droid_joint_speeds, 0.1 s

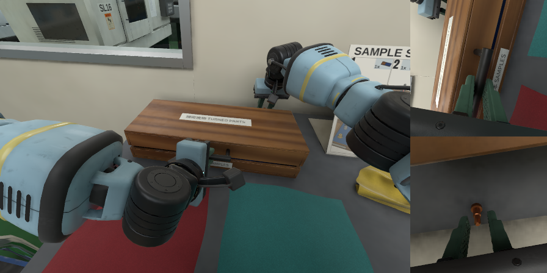R joints 128 15 -85 29 -102 77 -156, 787 -279 36, 32 -6 -95, 17 99 0, 27. L joints 140 19 -108 127 -154 72 17, 522 -40 75, 80 -40 -46, -45 12 -88, 14. Torso joints 262. Base. Head -5 40. Camera 242 -7 372, 76 -7 -64, -9 -100 0

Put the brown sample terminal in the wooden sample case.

[-0.01, 0.12, -0.01, 0.24, -0.03, -0.03, 0.13, 0.79, 0.00, 0.00, 0.00, 0.00, 0.00, 0.00, 0.00, 0.89, 0.000, 0.000, 0.000, 0.00, 0.00, 0.00]
